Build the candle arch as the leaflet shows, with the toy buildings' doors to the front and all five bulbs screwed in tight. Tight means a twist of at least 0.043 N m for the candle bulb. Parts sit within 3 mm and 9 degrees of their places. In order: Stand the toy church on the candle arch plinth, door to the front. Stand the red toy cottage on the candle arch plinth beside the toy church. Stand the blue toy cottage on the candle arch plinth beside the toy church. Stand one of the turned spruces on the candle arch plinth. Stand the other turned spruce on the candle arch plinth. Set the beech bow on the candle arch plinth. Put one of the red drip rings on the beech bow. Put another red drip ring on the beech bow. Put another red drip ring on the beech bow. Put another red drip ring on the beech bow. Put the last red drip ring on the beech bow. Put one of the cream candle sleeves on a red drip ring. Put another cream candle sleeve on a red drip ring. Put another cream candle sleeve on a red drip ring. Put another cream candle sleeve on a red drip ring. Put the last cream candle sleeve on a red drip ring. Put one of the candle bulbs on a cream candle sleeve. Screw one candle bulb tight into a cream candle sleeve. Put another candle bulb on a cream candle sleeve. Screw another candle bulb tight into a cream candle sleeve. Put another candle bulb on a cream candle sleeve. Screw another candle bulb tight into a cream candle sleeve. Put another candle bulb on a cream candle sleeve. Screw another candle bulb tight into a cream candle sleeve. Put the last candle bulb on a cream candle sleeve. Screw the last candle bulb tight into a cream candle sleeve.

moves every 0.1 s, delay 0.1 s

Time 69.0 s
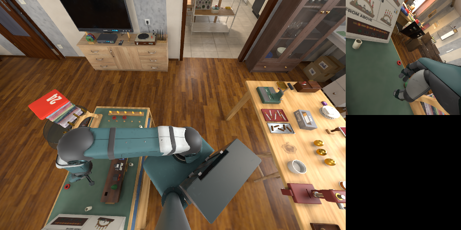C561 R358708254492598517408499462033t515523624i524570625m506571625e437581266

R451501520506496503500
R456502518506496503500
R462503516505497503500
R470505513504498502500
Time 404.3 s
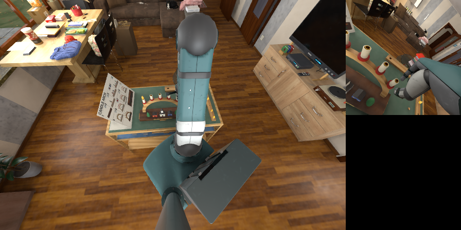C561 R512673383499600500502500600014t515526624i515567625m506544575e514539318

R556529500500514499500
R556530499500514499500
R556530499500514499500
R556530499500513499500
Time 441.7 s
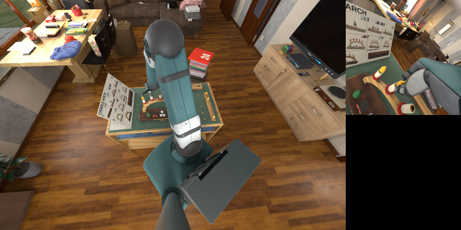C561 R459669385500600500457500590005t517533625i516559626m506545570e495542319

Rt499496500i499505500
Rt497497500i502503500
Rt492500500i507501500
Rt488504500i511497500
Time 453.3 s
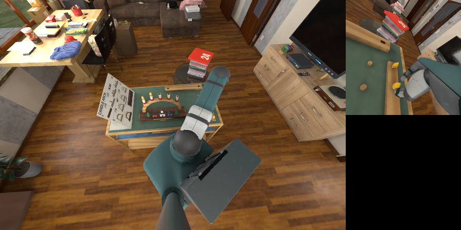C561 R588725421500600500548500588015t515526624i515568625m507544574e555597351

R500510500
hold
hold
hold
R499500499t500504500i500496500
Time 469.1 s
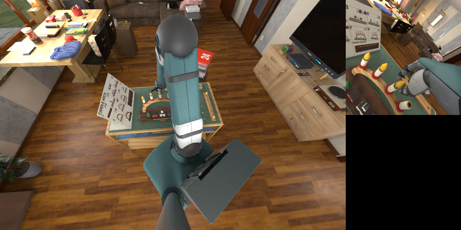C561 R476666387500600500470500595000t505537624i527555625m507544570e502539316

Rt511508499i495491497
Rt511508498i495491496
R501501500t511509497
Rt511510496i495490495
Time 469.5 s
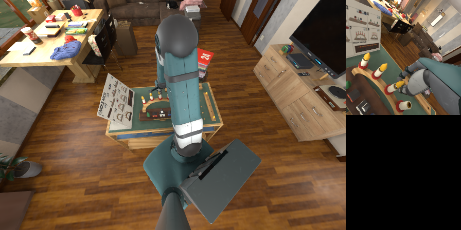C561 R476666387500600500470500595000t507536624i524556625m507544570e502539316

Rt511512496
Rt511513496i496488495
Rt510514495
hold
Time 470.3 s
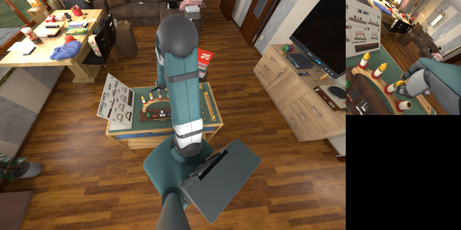C561 R476666387500600500470500595006t516531624i516560625m507544570e502539316

R499500500t494498500i504502500
Rt489502500i510498500
R501500500t487506500i512495500
Rt491507500i508494500
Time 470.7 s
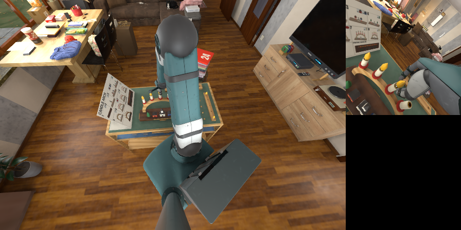C561 R476666387500600500470500595009t508530624i523563625m507544570e502539316

Rt499509500i501492499
Rt508512499i496488497
Rt511513497i494486495
Rt512507499i495490497
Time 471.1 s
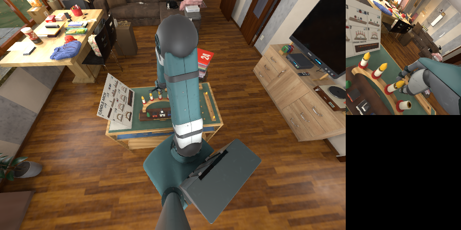C561 R476666387500600500470500595000t505538624i527555625m507544570e502539316

Rt511507498i495491496
Rt511508498
Rt511510496i495490495
Rt511512496
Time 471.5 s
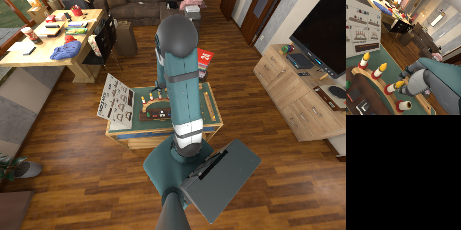C561 R476666387500600500470500595000t507535624i524556625m507544570e502539316

Rt511513495i496489495
Rt510514495i497488495
hold
hold
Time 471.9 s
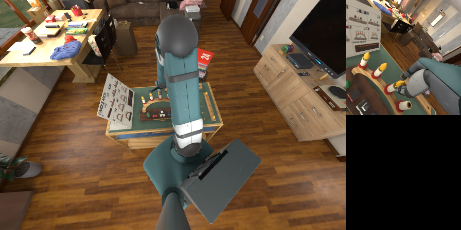C561 R476666387500600500470500595004t513533624i517558625m507544570e502539316

Rt503500499i499502500
R499500500t502497499i499505500
Rt502496499i499505500
Rt497498500i502503500
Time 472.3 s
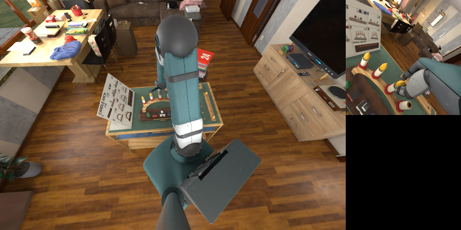C561 R476666387500600500470500595008t516530624i515562625m507544570e502539316

Rt491500500i508500500
R501500500t487504500i511496500
Rt489506500i511494500
Rt496508500i504493499
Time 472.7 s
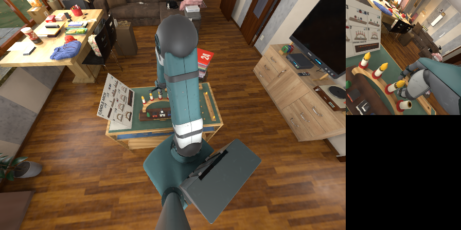C561 R476666387500600500470500595007t505531624i525561625m507544570e502539316

Rt505511499i498490498
Rt510513498i493487496
Rt512508499
Ri495491497
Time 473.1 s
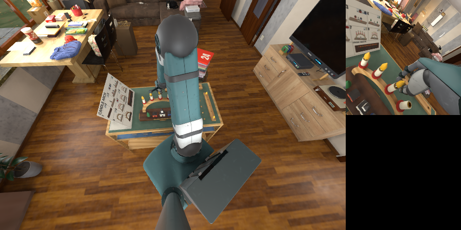C561 R476666387500600500470500595000t505538624i525555625m507544570e502539316

Rt511508498
Rt510510497i496490496
Rt510511496i496489495
Rt510512495i496488494
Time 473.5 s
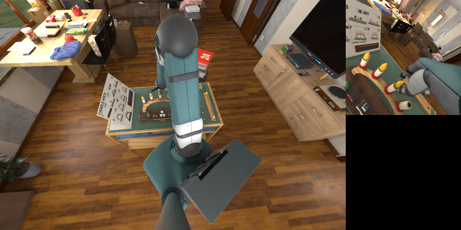C561 R476666387500600500470500595002t509534625i522558626m507544570e502539316

Rt510514495
hold
Ri500487495
Rt502500499i498501500
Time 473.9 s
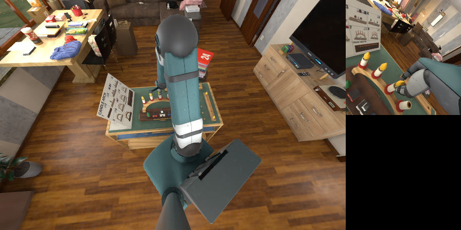C561 R476666387500600500470500595004t514533624i517559625m507544570e502539316

R499500500t502498499i498503500
Rt502496499i499505500
Rt499497500i501504500
Rt493499500i506501500
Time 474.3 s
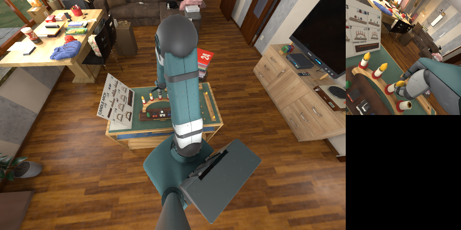C561 R476666387500600500470500595009t516529624i515563625m507544570e502539316

Rt488503500i510497500
Rt487506500i511494500
Rt493507500i507494500
Rt501509499i500491498
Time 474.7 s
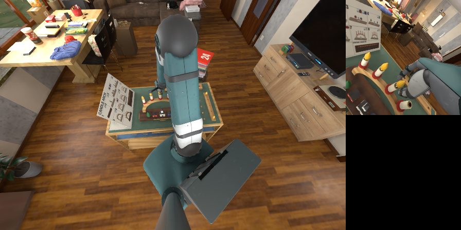C561 R476666387500600500470500595005t503532624i527560625m507544570e502539316

Rt509513498i495488496
Rt511513497i494487495
Rt511508499i495491497
R501500500t511507499
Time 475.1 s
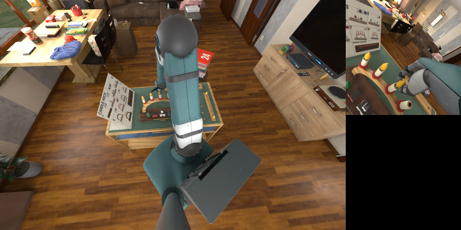C561 R476666387500600500470500595000t505538623i526555625m507544570e502539316

Rt511508498i495490496
Rt511509497
Rt511511496i496488495
Rt510513495i496488495
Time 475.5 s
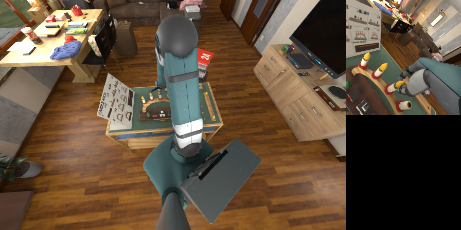C561 R476666387500600500470500595002t510534625i522557626m507544570e502539316

hold
Rt508515495i498487495
hold
Rt501499499i498502500
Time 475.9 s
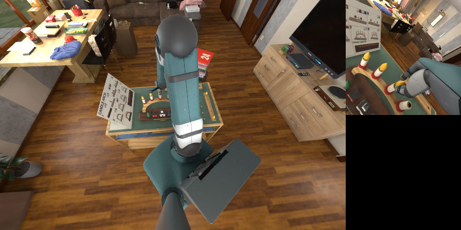C561 R476666387500600500470500595004t515532625i517559626m507544570e502539316

Rt501496499i499505500
Rt499496499
Rt495498500i503503500
Rt490501500i509499500
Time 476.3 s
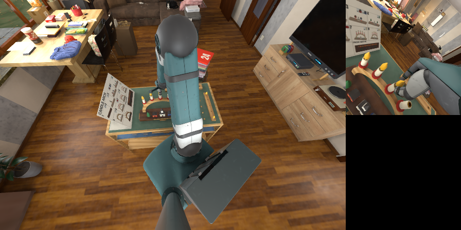C561 R476666387500600500470500595010t516529624i516563625m507544570e502539316

Rt487505500i512496500
Rt490507500i509494500
Rt498508500i503492499
Rt506511499i496489497
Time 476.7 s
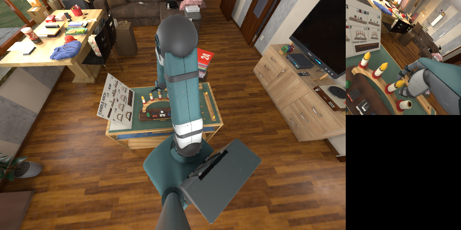C561 R476666387500600500470500595003t502534624i528559626m507544570e502539316

Rt510513497i493486495
Rt511508499i494490497
R500500500
Rt511508498i496490496
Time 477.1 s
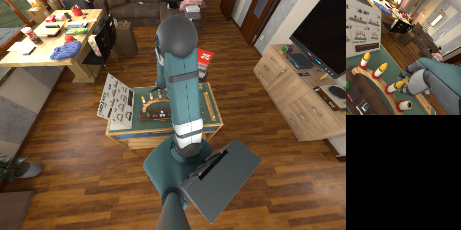C561 R476666387500600500470500595000t506537624i524556626m507544570e502539316

Rt511510497
Rt511511496i496489495
Rt511513495
Ri497488495
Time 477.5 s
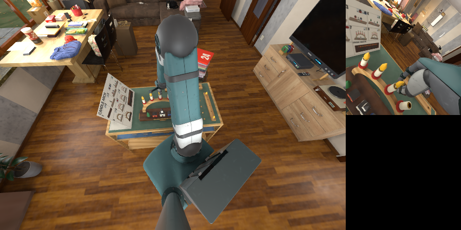C561 R476666387500600500470500595003t510533625i520557626m507544570e502539316

Rt509515495
hold
Rt503500499i498502499
R499500500t502497499i498505499
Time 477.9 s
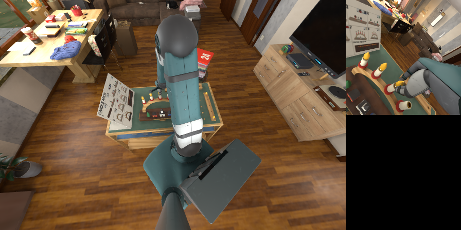C561 R476666387500600500470500595004t514532625i517558626m507544570e502539316

Rt502496499i499505500
Rt499498500i502503500
Rt492500500i507501500
R501501500t488504500i511497500
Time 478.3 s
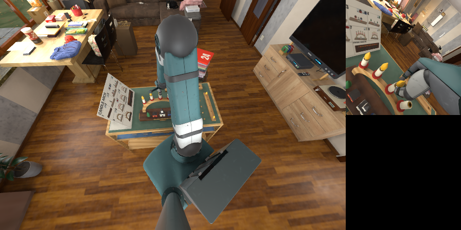C561 R476666387500600500470500595010t515529624i517563625m507544570e502539316

Rt488506500i511494500
Rt494507500i505493500
Rt503510499i498490498
Rt510513498i494487496
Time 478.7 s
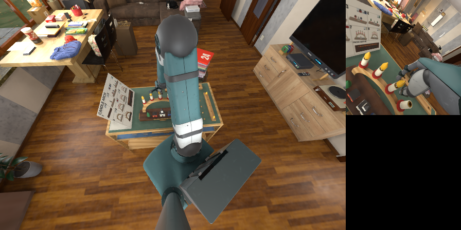C561 R476667387500600500470500595001t503535624i528557625m507544570e502539316

Rt510512497i494487495
Rt511508499i495491497
Rt511508498
Rt512508498i496490496
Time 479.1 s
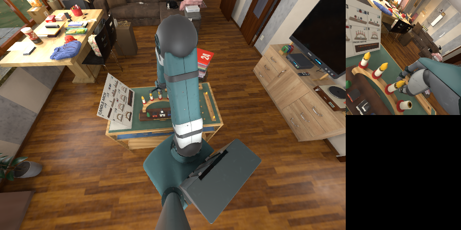C561 R476667387500600500470500595000t506537624i524556626m507544570e502539316

Rt512510497i496489495
Rt511512496i496488495
Rt511513495i496488495
Ri497487495
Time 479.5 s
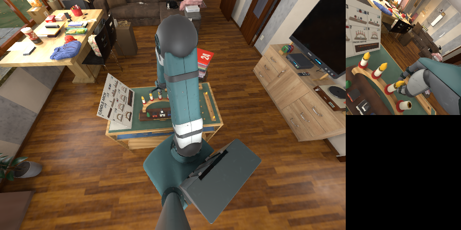C561 R476666387500600500470500595003t510533625i521558626m507544570e502539316

Rt509515494
R499500500i500487495
Rt502499499i499503500
Rt501496500i499506500
